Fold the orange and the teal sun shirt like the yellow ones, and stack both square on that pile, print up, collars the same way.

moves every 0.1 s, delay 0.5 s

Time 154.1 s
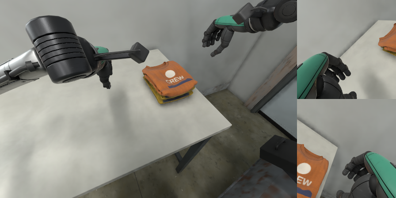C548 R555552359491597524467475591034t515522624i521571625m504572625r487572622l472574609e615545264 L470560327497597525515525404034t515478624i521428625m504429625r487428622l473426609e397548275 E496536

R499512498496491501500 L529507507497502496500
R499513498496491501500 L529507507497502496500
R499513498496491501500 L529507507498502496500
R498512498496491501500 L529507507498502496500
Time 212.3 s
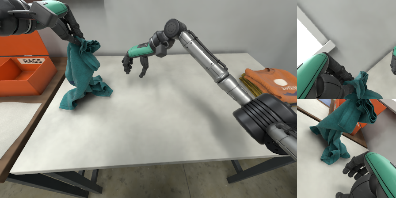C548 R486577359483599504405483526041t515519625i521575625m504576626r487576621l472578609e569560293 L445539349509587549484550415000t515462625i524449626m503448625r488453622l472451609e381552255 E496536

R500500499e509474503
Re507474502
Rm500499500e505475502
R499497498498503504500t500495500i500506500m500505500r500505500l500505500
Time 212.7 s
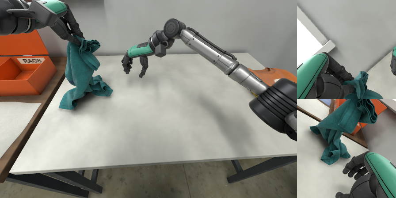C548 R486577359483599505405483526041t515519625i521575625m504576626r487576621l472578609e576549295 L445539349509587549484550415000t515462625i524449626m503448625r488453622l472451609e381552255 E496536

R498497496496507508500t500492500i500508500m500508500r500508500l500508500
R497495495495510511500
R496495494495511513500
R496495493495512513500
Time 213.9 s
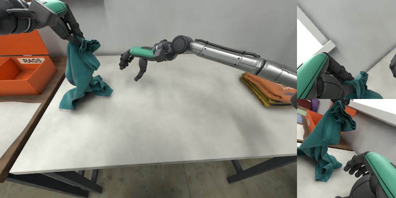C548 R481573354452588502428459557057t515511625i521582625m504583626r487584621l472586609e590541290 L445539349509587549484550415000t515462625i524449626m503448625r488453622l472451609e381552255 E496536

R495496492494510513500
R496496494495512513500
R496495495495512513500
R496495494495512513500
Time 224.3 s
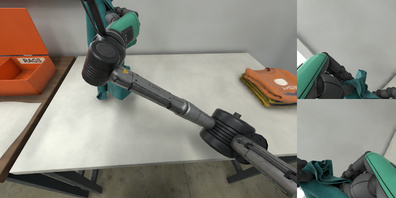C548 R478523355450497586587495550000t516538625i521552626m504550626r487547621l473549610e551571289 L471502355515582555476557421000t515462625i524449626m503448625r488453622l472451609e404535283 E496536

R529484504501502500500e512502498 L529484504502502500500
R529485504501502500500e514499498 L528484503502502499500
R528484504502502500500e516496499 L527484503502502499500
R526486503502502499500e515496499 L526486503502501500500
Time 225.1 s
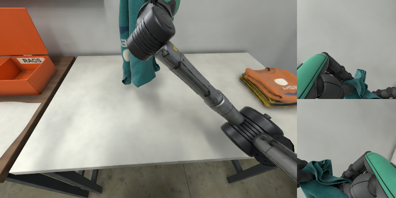C548 R503510359455493589589493545000t516538625i521552626m504550626r487547621l473549610e565570288 L495489358519580557472560425000t515462625i524449626m503448625r488453622l472451609e423523291 E496536

hold
hold
hold
L500499499
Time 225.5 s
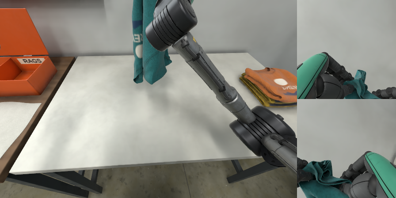C548 R509507360456492590590491543000t516538625i521552626m504550626r487547621l473549610e568569288 L501486359519579558471561426000t515462625i524449626m503448625r488453622l472451609e427521291 E496536

hold
hold
hold
hold
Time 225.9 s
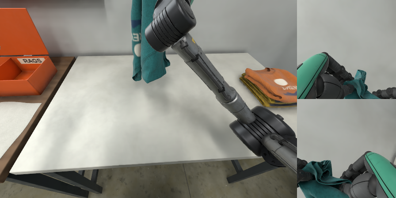C548 R509507360456492590590491543000t516538625i521552626m504550626r487547621l473549610e568569288 L501486359519579558472561426000t515462625i524449626m503448625r488453622l472451609e427521291 E496536

hold
hold
hold
hold
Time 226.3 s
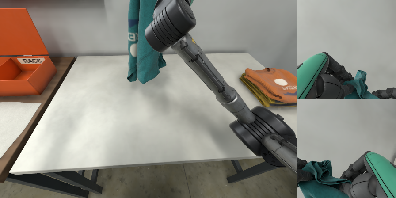C548 R509507360456492590590491543000t516538625i521552626m504550626r487547621l473549610e568569288 L501486359519579558472561426000t515462625i524449626m503448625r488453622l472451609e427521291 E496536

hold
hold
hold
hold
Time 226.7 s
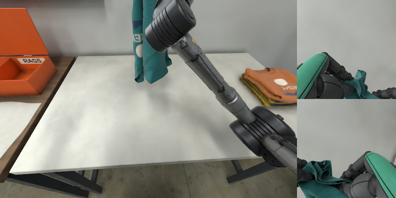C548 R509507360456492590590491543000t516538625i521552626m504550626r487547621l473549610e568569288 L501486359519579558472561426000t515462625i524449626m503448625r488453622l472451609e427521291 E496536

hold
hold
hold
hold
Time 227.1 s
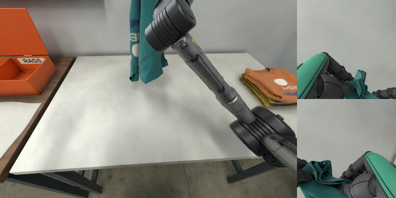C548 R509507360456492590590491543000t516538625i521552626m504550626r487547621l473549610e568569288 L501486359519579558472561426000t515462625i524449626m503448625r488453622l472451609e427521291 E496536

hold
hold
hold
hold
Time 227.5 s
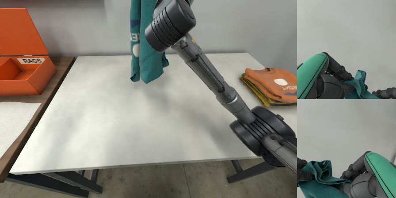C548 R509507360456492590590491543000t516538625i521552626m504550626r487547621l473549610e568569288 L501486359519579558472561426000t515462625i524449626m503448625r488453622l472451609e427521291 E496536

hold
Lt502477491
hold
hold
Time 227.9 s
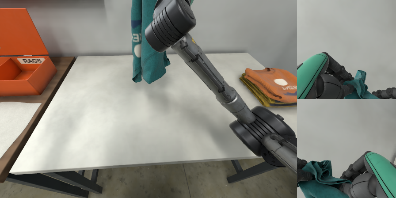C548 R509507360456492590590491543000t516538625i521552626m504550626r487547621l473549610e568569288 L501486359519579558472561426000t515462625i524449626m503448625r488453622l472451609e427521291 E496536

hold
hold
hold
hold
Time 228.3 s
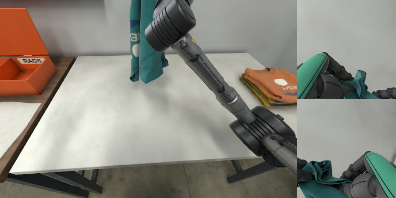C548 R509507360456492590590491543000t516538625i521552626m504550626r487547621l473549610e568569288 L501486359519579558472561426000t515462625i524449626m503448625r488453622l472451609e427521291 E496536

hold
L500498499
L499498499t502483494i497508497m501501499r499495500l499496501
L498498499t501502499i498492501m500487501r498479502l497484502
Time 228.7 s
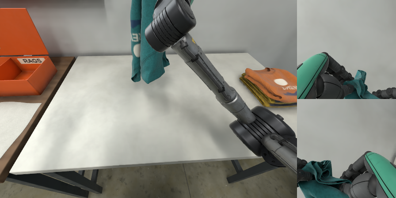C548 R509507360456492590590491543000t516538625i521552626m504550626r487547621l473549610e568569288 L501486359519579558472561426000t515462625i524449626m503448625r488453622l472451609e427521291 E496536

L498497499t500520500i498475501m500479501r499471501l499471501
L498497498t500526500i499475500m500475500r499472500l501471499
L499497498t500524499i498480498m500484499r501485498
L499498499t500511499i499490498m500490499r501492498
L498498499r501497499
L498498499
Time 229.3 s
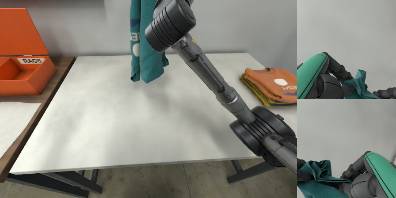C548 R509507360456492590590491543000t516538625i521552626m504550626r487547621l473549610e568569288 L501485359519579558472561426011t515465624i522441627m504438626r486436624l470437611e427521291 E496536

L498498498
L498498498
L498497498
L493495496
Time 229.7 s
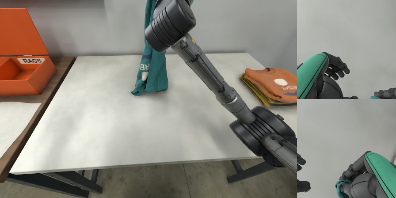C548 R509507360456492590590491543000t515538625i521553626m504550626r487547621l473549610e568569288 L500484358519579558472561426052t515487624i521420625m504420625r487419622l472418609e426520291 E496536

L488492493
L485491491500501500500
L485491490
L485491491
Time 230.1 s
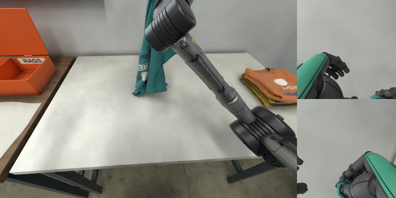C548 R509507360456492590590491543000t515538625i521553626m504550626r487547621l473549610e568569288 L499483358519579558472561426053t515487624i521420625m504420625r487419622l472417609e426520291 E496536

L485491491
L485491491
L486492492
L491494495
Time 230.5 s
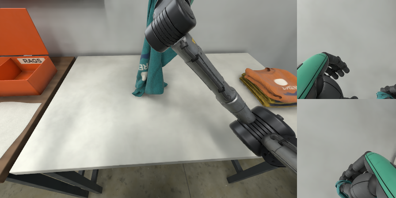C548 R509507360456492590590491543000t515538625i521553626m504550626r487547621l473549610e568569288 L493480355520579558471561427053t515487624i521420625m504419625r487419622l472417609e422520290 E496536

hold
hold
hold
hold
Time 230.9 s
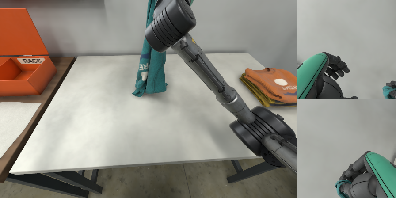C548 R509507360456492590590491543000t515538625i521553626m504550626r487547621l473549610e568569288 L487476351520579558471561427053t515487624i521420625m504419625r487419622l472417609e419519289 E496536

hold
R503495499501498494500 L492508499498497494500
R507491500502496488500 L484518498497495488500
R509490500502495486500 L481522498496495486500
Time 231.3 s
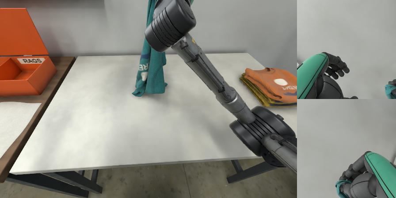C548 R509507360456492590590491543000t515538625i521553626m504550626r487547621l473549610e568569288 L486476351520579558471561426053t515487624i521420625m504419625r487419622l472417609e418518288 E496536

R508490500502494486500 L481521499496495486500e481524493
R508489500502494486500 L481521499495494486500
R509489500502495486500 L481521498495494486500
R509490500502495485500e526485495 L481521498496495486500
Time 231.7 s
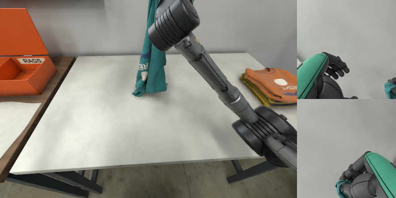C548 R510505360453495588587483545000t515538625i521553626m504550626r487547621l473549610e572568288 L483480350524578557479562424053t515487624i521420625m504419625r487419622l472417609e415523288 E496536

R508490500502494485500t502526489e527484495 L481522498496495486500
R508490499502494486500e524485494 L481522498495494486500
R508490500502495486500e522486493 L482522498495494486500
R508489500503495486500e521483492 L482521498496495486500
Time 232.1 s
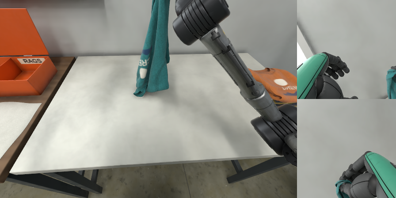C548 R513501361446503584578464551000t516539625i521553626m504550626r487547621l473549610e582564286 L475489350536575555499559419053t515487624i521420625m504419625r487419622l472417609e408534285 E496536

R508490500502494486500 L483522498496495486500
R507490500502494486500 L491526500495494486500
R506490500502495486500 L500529501495494486500
R506491500502495485500 L505531501496495487500
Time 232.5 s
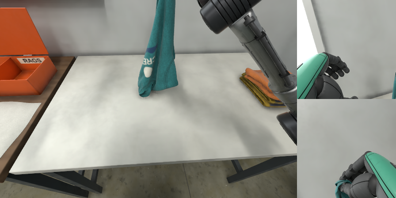C548 R517497360441514580564447556000t516539625i521553626m504550626r487547621l473549610e592557284 L467498349548570554518552417053t515487624i521420625m504419625r487419622l472417609e402545279 E496536

R506491500502494485500 L506531501496495487500
R506491500502494486500 L506531500496495486500
R506491499503495486500 L505531500496495486500
R505491500503495486500 L505531501496494486500
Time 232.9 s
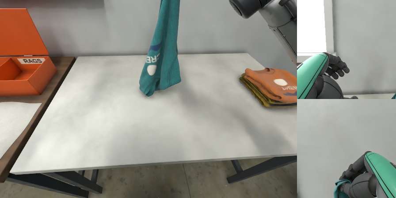C548 R520494361439524575547434559000t516539625i521553626m504550626r487547621l473549610e600550280 L464509349557562554535541416053t515487624i521420625m504419625r487419622l472417609e399557273 E496536

R505491500502494486500 L505531501496494486500
R506491500502494486500 L505532501496495486500e507524483
R506491500502495486500 L506531500496495486500e508523482
R505490500502495486500 L506532500496495486500e511523482
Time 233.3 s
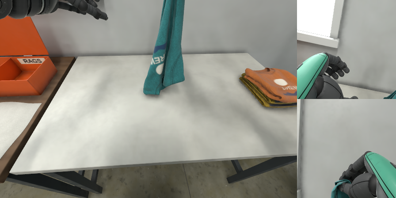C548 R522491361440535572526424559000t516539625i521553626m504549626r487547621l473549610e606543277 L466523349565552555548527417053t515487624i521420625m504419625r487419622l472417609e401569268 E496536

R505490499502495487500 L505529500496495487500
R503495499501497491500 L503518500497497492500
Rt502526489 L501505500499499497500
L500500500
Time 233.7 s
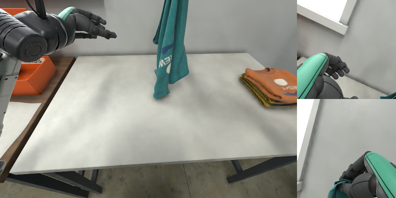C548 R525487361443546568504419558000t516539625i521553626m504549626r487547621l473549610e609535275 L469536349570541558559511420053t515487624i521420625m504419625r487419622l472417609e405580260 E496536

hold
hold
hold
hold
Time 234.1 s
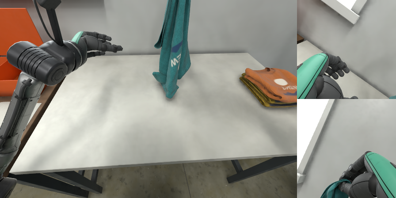C548 R526485360446552566491418557000t516539625i521553626m504549626r487547621l473549610e610531274 L470544350573534560564500423053t515487624i521420625m504419625r487419622l472417609e408586256 E496536

R500499500
hold
hold
hold
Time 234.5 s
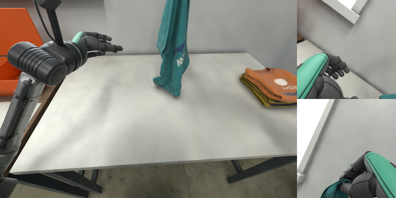C548 R526485360446552566491418557000t516539625i521553626m504549626r487547621l473549610e610531274 L470544350573534560564500423053t515487624i521420625m504419625r487419622l472417609e408586256 E496536

hold
hold
hold
hold
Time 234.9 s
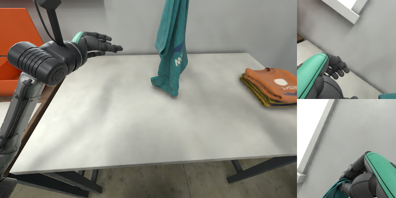C548 R526485361446552566491418557000t516539625i521553626m504549626r487547621l473549610e610531274 L470544350572534560564500423053t515487624i521420625m504419625r487419622l472417609e408586256 E496536

hold
hold
hold
hold
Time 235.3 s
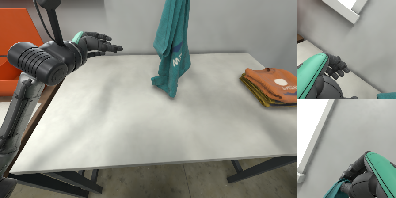C548 R526485361446552566491418557000t516539625i521553626m504549626r487547621l473549610e610531274 L470544350572534560564500423053t515487624i521420625m504419625r487419622l472417609e408585256 E496536

hold
hold
hold
hold
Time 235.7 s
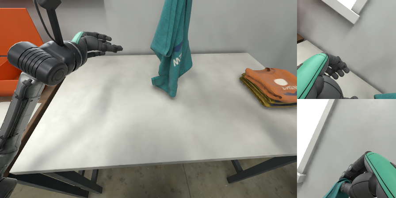C548 R526485361446552566491418557000t516539625i521553626m504549626r487547621l473549610e610531274 L470544350572534560564500423053t515487624i521420625m504419625r487419622l472417609e408585256 E496536

hold
hold
hold
hold
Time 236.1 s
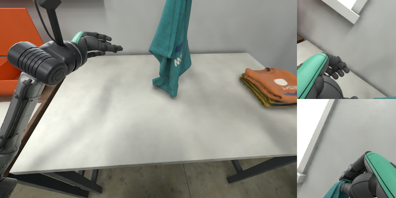C548 R526485361446552566491418557000t516539625i521553626m504549626r487547621l473549610e610531274 L470544350572534560564500423053t515487624i521420625m504419625r487419622l472417609e408585256 E496536

hold
hold
hold
hold
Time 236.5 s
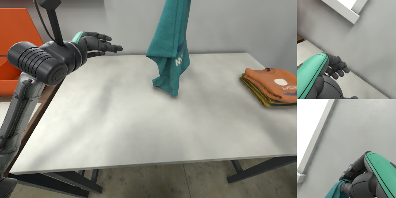C548 R526485361446552566491418557000t516539625i521553626m504549626r487547621l473549610e610531274 L470544350572534560564500423053t515487624i521420625m504419625r487419622l472417609e408585256 E496536

hold
hold
hold
hold
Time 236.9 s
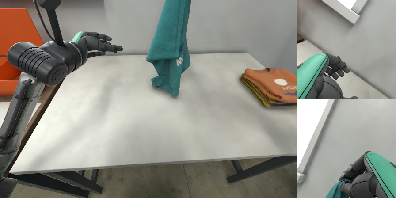C548 R526485361446552566491418557000t516539625i521553626m504549626r487547621l473549610e610531274 L470544350572534560564500423053t515487624i521420625m504419625r487419622l472417609e408585256 E496536

hold
hold
hold
hold
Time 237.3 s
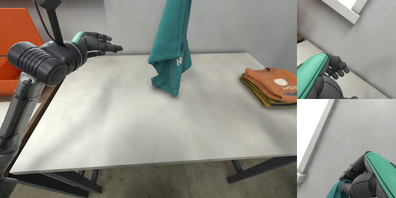C548 R526485361446552566491418557000t516539625i521553626m504549626r487547621l473549610e610531274 L470544350572534560564500423053t515487624i521420625m504419625r487419622l472417609e408585256 E496536

hold
hold
hold
hold
hold
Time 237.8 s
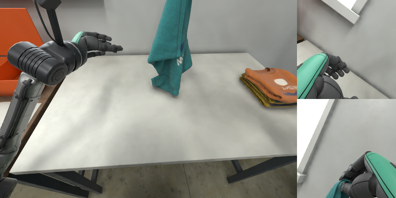C548 R526485361446552566491418557000t516539625i521553626m504549626r487547621l473549610e610531274 L470544350572534560564500423053t515487624i521420625m504419625r487419622l472417609e408585256 E496536

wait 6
R497498500502504499500 L500500498501498500500
R495497502503508498500 L500501496501496499500
R493497502504510498500 L501501495501496499500
R493496502504510498500e492498509 L501501495501496499500
R493496502504510498500e490496510 L501501495501496499500
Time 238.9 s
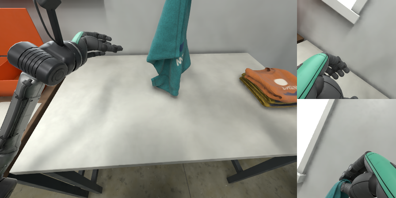C548 R526485361446552566491418557000t516539625i521553626m504549626r487547621l473549610e610531274 L470544350572534560564500423053t515487624i521420625m504419625r487419622l472417609e408585256 E496536

R493496503503511497500 L502501495501496499500
R493497503503511497500 L501501496501496499500
R493497503504510498500 L501502496501496500500
R493497502504510498500 L501501496501496500500
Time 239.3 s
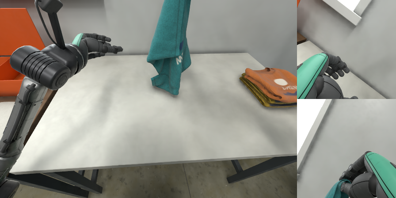C548 R524484362455550574495416554000t516539625i521553626m504549626r487547621l473549610e606531278 L470544348570533564567501426053t515487624i521420625m504419625r487419622l472417609e410587254 E496536

R493496502504510498500 L501501495501496499500
R493496503504510498500 L501501495501496499500
R493497503503511498500 L501501496501496499500
R493497503503511497500 L501501496501496499500
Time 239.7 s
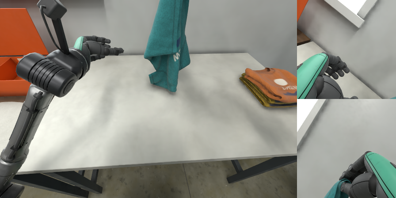C548 R522483364470548582500414550000t516539625i521553626m504549626r487547621l473549610e601529283 L470545347566531568572501430053t515487624i521420625m504419625r487419622l472417609e412589253 E496536

R493497503504510497500 L501501495501495499500
R493497503504510497500 L501501495501495499500
R494497503504510498500e484492508 L501501496501496500500
R493497503503510498500 L501502496501496500500
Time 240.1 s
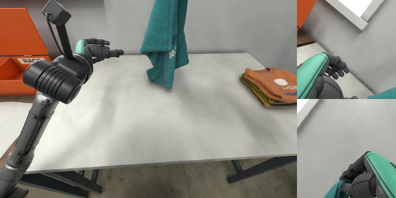C548 R520481365484544588505411545000t516539625i521553626m504549626r487547621l473549610e594528288 L471545345562529573576501435053t515487624i521420625m504419625r487419622l472417609e414591252 E496536

R492497504503511498500 L502502496501496499500
R491498503503510498500 L504502498502496499500
R489498503504509498500 L507502500502496499500
R489498503504510497500 L509503501501495499500
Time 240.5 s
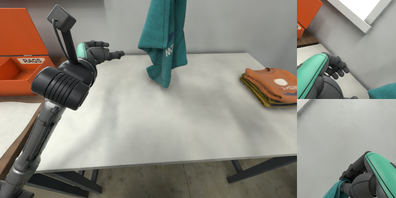C548 R517480367500539592507408539000t516539625i521553626m504549626r487547621l473549610e587526292 L471546343557527577580501440053t515487624i521420625m504419625r487419622l472417609e417593251 E496536

R488499503503510497500 L509502501501495499500e510500505
R488499503503509498500 L508502501501496499500
R488499502503509498500 L508503501501496499500
R488499502503509498500 L509503501501495500500
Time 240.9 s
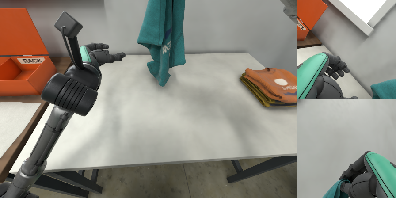C548 R514479368515535593510406534000t516539625i521553626m504549626r487547621l473549610e578523295 L472547342553525581584501445053t515487624i521420625m504419625r487419622l472417609e420594251 E496536

R489499503503509498500 L509502501502495500500
R489499503504510498500 L509503501501495499500
R488499503504510498500 L508503500501496499500
R488499503503509497500 L508502500501496499500e507499506
